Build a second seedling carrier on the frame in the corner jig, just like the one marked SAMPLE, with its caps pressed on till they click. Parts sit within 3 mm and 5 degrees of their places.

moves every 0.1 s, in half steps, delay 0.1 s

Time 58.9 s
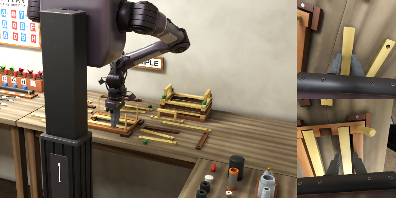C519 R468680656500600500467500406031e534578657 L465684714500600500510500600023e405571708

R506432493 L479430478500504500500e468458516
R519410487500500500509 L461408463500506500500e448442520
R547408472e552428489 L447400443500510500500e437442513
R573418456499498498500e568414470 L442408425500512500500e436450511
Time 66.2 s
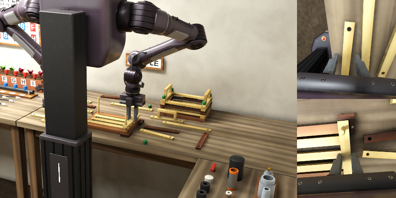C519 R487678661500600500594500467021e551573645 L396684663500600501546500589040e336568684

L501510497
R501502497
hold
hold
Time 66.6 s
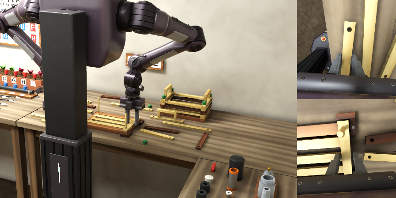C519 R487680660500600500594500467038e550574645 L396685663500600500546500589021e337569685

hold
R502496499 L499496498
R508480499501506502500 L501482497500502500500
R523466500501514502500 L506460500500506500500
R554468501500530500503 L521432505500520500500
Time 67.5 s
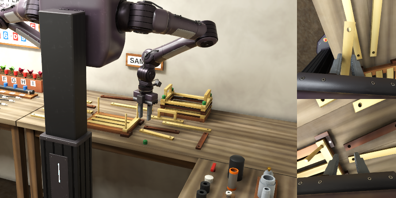C519 R509673662500600500570500429041e565565626 L406663666501600500574499567021e343564693

R631500509500582500500 L587464532501582502500
R629500509500582500500 L588484529501584502500
R624500507500582500500 L583494529500582500500e602494545
R618502507499576498500 L573498524500572500500e589478537
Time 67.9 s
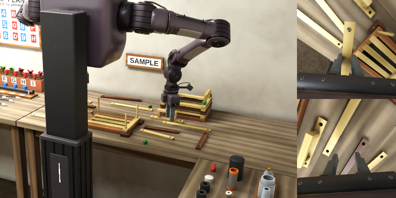C519 R535673665500600500521500402041e570562613 L423656673500600500599500517021e361564705

R607508507499564498500 L558500519501562497500e571472525
R579520505500546500500 L537506514501542497500e543486512
R546526502502528499500 L518510508500522500500e521502505
R518516502501512497500 L505506502500510500500
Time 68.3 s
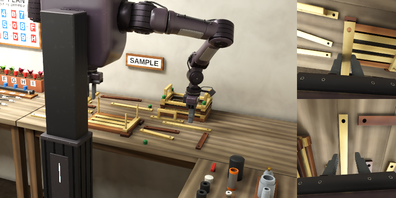C519 R560677666499600500469500405041e571562608 L437657678499600500595501469021e378560711

hold
hold
hold
hold
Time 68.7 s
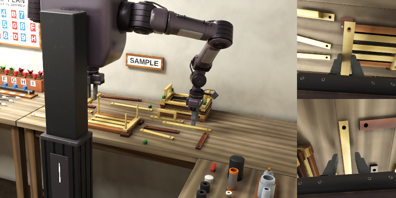C519 R561678666500600500467500406041e570562609 L437657678500600500594501467021e379560711

hold
R498498501 L498500501
R496498501
L496500500
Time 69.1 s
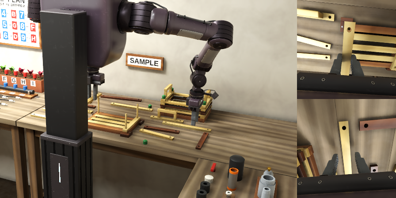C519 R561678667500600500467500406041e570562609 L438657678499600500594501467021e379560711

hold
hold
hold
R497498499 L499504498
L499508498499500498500
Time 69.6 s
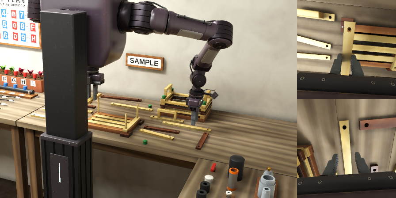C519 R561678667500600500467500406041e570562609 L438658678500600500594501467021e379560711

L497512499
L496518500
L497540497
R497502499 L499562496
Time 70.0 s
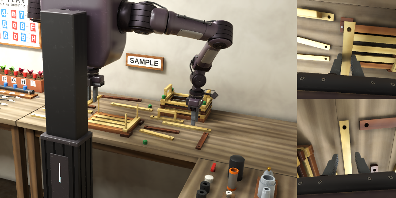C519 R561678667500600500467500406041e570562609 L438661678500600500594500467021e378562710

R497516499 L497572499
R497530499 L498570501
R495530498 L498552501
R497520499500502500460 L497530499500500500517
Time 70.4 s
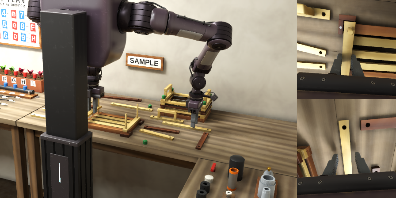C519 R561683667500600500467500406041e570565611 L438677678500600500594500467021e380572708

R497510499 L497512497
hold
L497500499
hold
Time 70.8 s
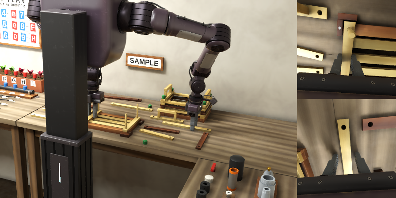C519 R561685667500600500466500406035e569566612 L437680678500600500594500467025e380573708

hold
R499494498 L497496499
R497480499 L491480499500496500500
R491458499 L483466500500488500500
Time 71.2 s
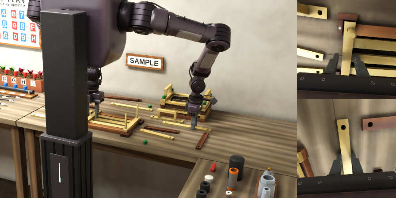C519 R561685667500600500466500406021e570565611 L437679678500600500594500467038e379572708

R471430502e507470491 L458468503500470500503e454476498
R449408506 L433476504500450500500
R420396515 L412488503500434500500
R397400517 L399496503500422500500
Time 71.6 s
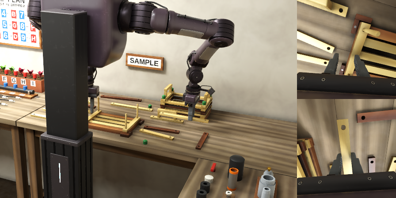C519 R555671668500600501466501406021e571559608 L429673679500600500599500489038e369568707

R384418520 L393500506500418500500
R378442522e486494571 L393500506500418500500
R378470522 L393500506502418499500
R377492520e465504601 L395500505502420499500
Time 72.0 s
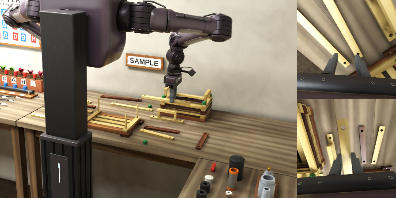C519 R531653673500600500466501406021e570557616 L406673680500600499587500550041e343563693

R377500520e454500607 L405504503500426500500
R380498521e442488609 L416510504500434500500
R380498521e432492604 L439520501500454500500
R384498520e421490598 L464528501500472500500
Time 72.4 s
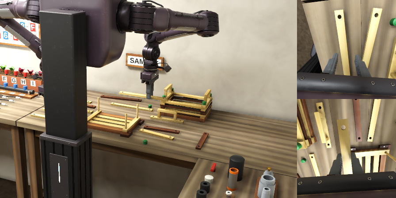C519 R500652678501600500466500406021e556556645 L383675681501600500541499591041e325555672

R397500517501498502500e423492580 L485520499501488502500
R418500514e435504556
R446504505e457510533 L503498497500500500500
R472508500
